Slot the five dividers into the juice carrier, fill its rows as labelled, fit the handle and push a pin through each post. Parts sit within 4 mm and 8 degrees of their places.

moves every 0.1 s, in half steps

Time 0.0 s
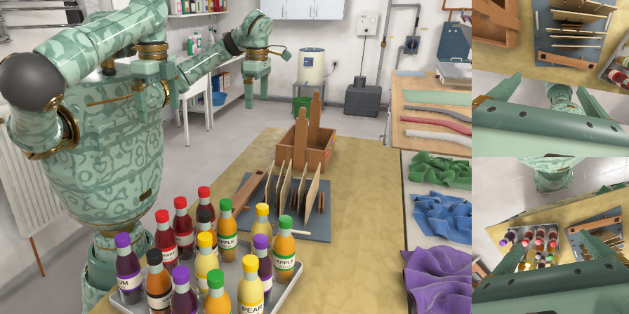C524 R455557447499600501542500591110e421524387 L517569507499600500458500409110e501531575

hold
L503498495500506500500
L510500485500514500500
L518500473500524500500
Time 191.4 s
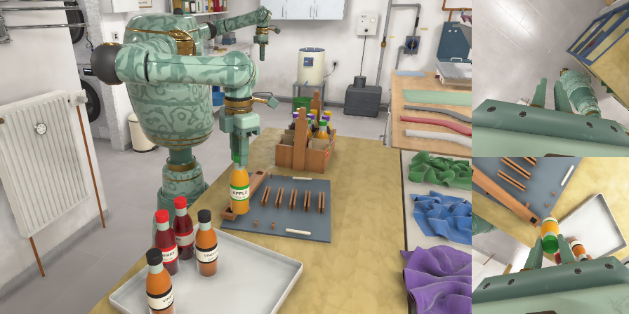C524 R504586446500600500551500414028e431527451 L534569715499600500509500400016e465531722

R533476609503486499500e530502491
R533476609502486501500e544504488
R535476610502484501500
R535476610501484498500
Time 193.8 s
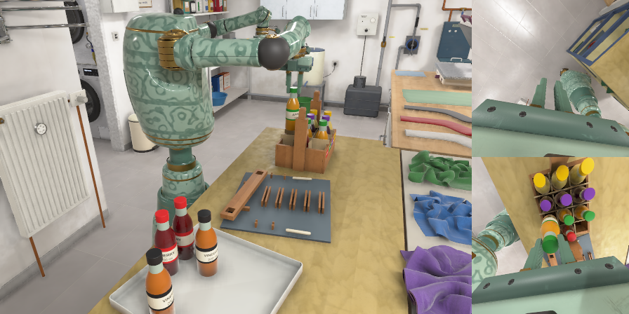C524 R553576563499600500592501460028e527529496 L534570715499600500509500400016e465531722

hold
R500498500
hold
hold
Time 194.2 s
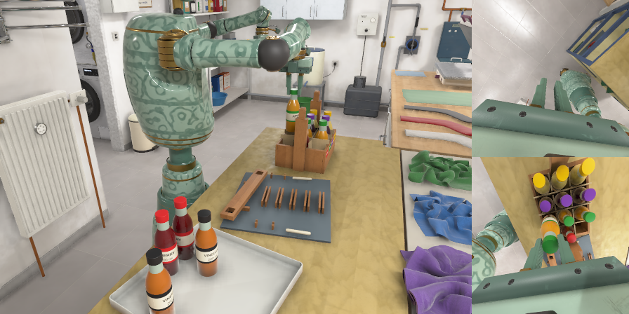C524 R553577564499600501592501460028e527530496 L534570715499600500509500400016e465531722

hold
R498510499
R500524500
R500536500497500501500
R500542500
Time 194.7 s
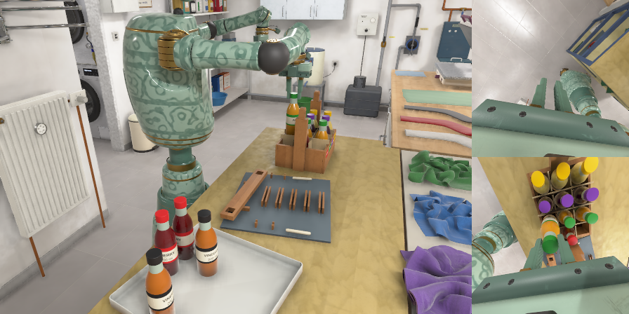C524 R554580563499600500592501460028e527533497 L534570715499600500509500400016e465531722

R498558499
R497572498
R497578498e494552501
R498570499
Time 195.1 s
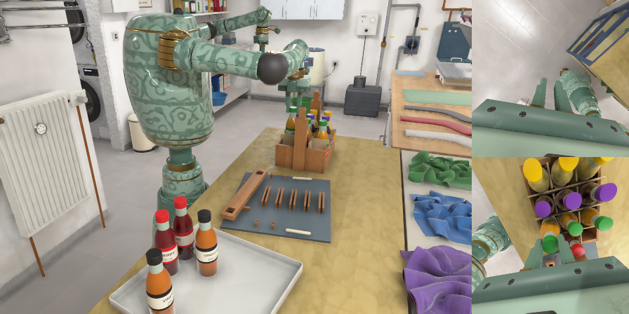C524 R554596563499600500592500460028e526541497 L534570715499600500509500400016e465531722

R500552500
R500530500
R498512499
hold
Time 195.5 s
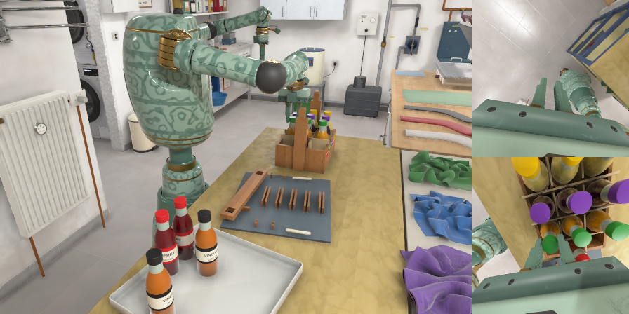C524 R554603563500600500592500460028e526546497 L534570715500600500509500400016e465531722

hold
hold
R500498500500500500500
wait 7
R500498500500500500512
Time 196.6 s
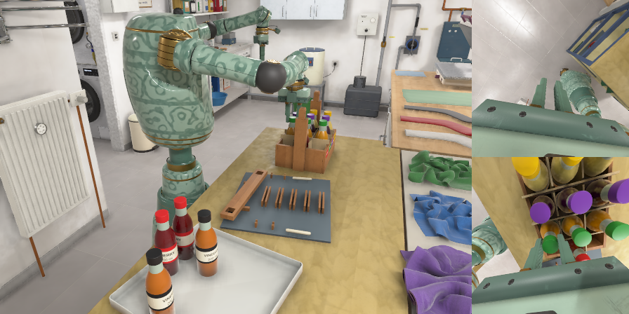C524 R554603563500600500592500460028e526546497 L534570715499600500509500400016e465531722

hold
hold
R498486499
R497466501
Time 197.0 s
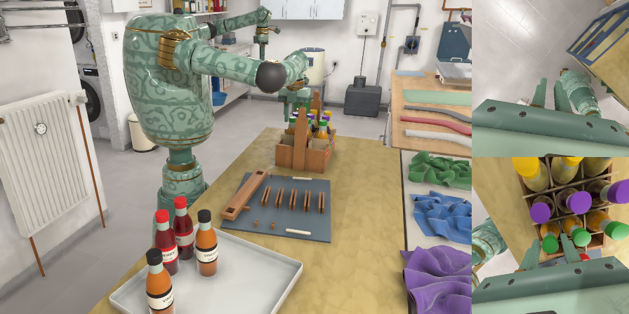C524 R554603563499600500592500460040e526545497 L534570715499600500509500400016e465531722

R488450482499504502500
R472446455497510505500
R457460428496514507500
R446480411496516507500
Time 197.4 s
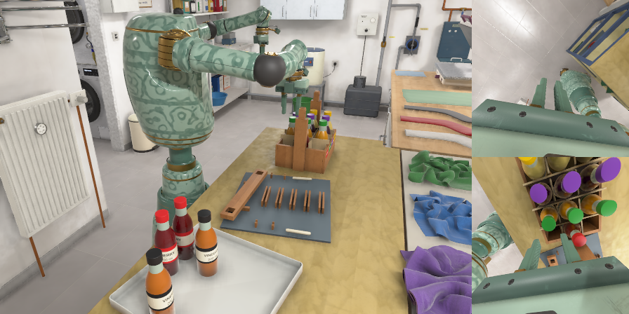C524 R549593556497600498589502455040e523540489 L534570715499600500509500400016e465531722

R440494402494516506500
R440500400494516506507
R440500400494514506500
R440500400496514507500
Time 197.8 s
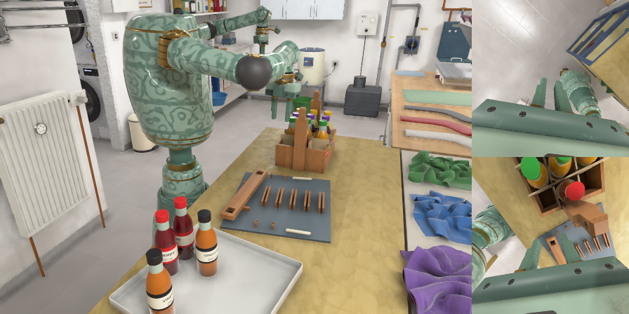C524 R537592535494600495584503445040e511538472 L534570715499600500509500400016e465531722

R438500399494516508500
R438500399493516507500
R438500401493514507500
R440500400494514506500
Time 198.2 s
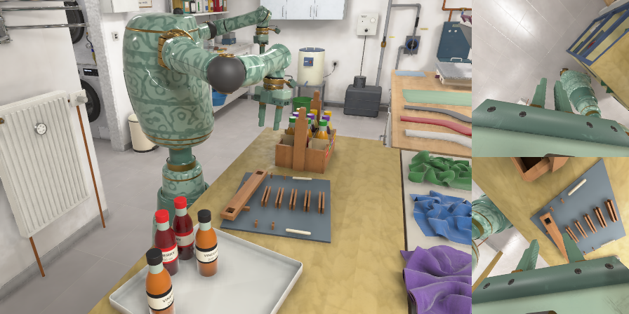C524 R525592515489599492577504437047e493536458 L534570715500600500509500400016e465531722

R440500400494516506500
R438502399493516507500
R437502400494514508500
R437502400494514508500
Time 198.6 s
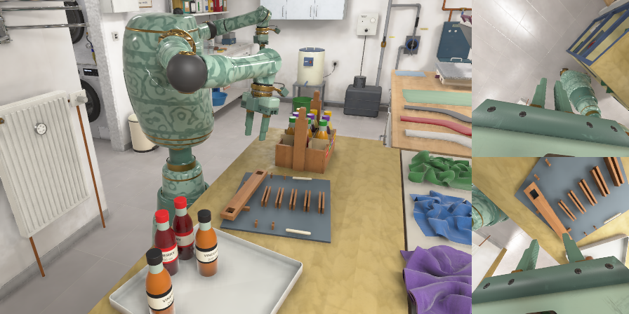C524 R513592494484598490570504429047e470533449 L534570715500600500509500400016e465531722

R440500400494516506500
R440500400494516506500
R440502400493514507500
R438502399493514507500
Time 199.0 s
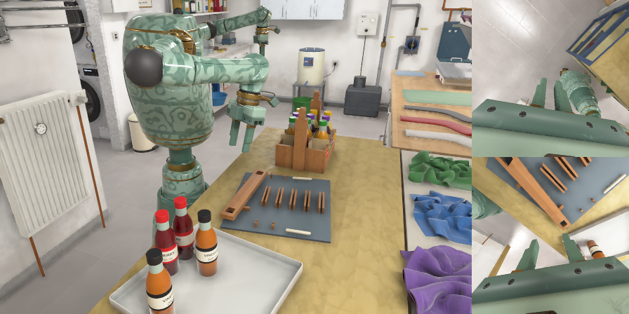C524 R500593474479597489562505421047e448529447 L534570715500600500509500400016e465531722

R440502400493514507500e417482512
R438502401494514506500e427484516
R438502401494514506500e436482517
R438502399494516506500e447480518
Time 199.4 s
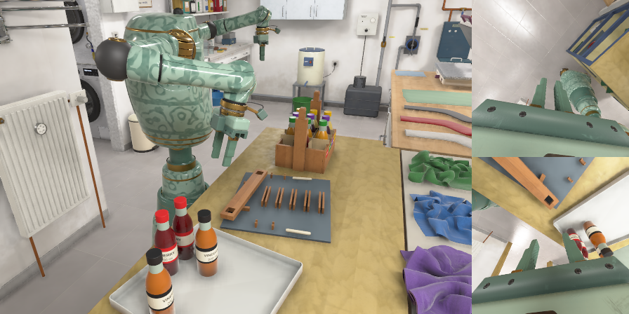C524 R488593454474596488553504415047e432525450 L534569715500600500509500400016e465531722

R438502399493516507500e456484516
R438502401493514507500e464486514
R440502402494514506500e473490511
R442502403494514506500e483492508
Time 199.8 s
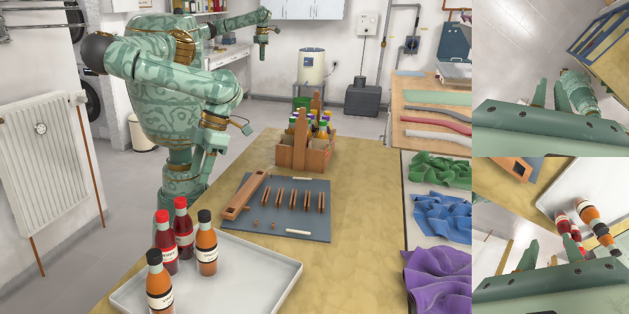C524 R476594434469594488543502410047e425522453 L534570715500600500509500400016e465531722

R449502418494512506500
R462502438495508504500
R477500463496506502500
R489498483
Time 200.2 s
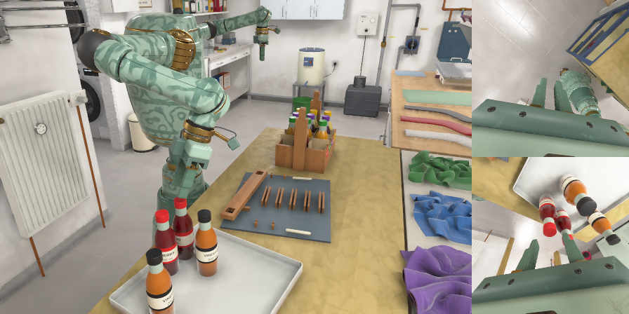C524 R468594420466593488537501407047e423521454 L534570715499600500509500400016e465531722

hold
hold
R500502500
R500518500
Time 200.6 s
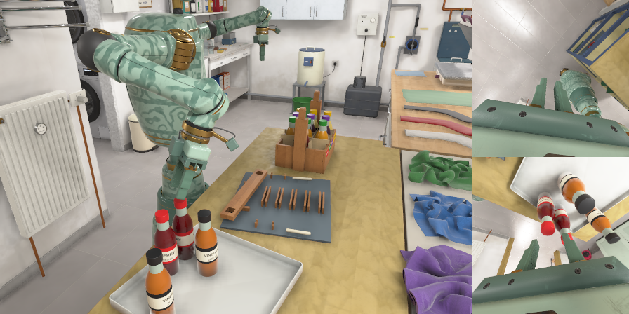C524 R468594420466593487536500407047e423521454 L534570715500600500509500400016e465531722

R502534501
R502542501
R500542500e505520496
R500532500e505520496
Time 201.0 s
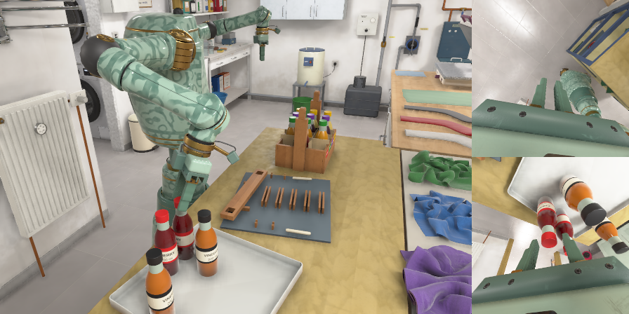C524 R468603420465593487536501407047e425524453 L534570715499600500509500400016e465531722

R500518500
R500506500
hold
hold
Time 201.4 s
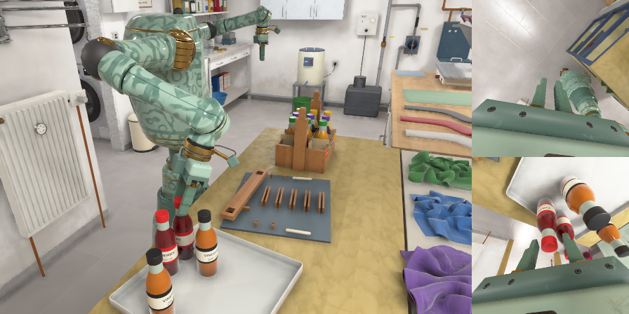C524 R468605420466593487536500407047e425525453 L534570715500600500509500400016e465531722

R500500500500498500460
R500500500500500500460
R500500500500500500472
hold
hold
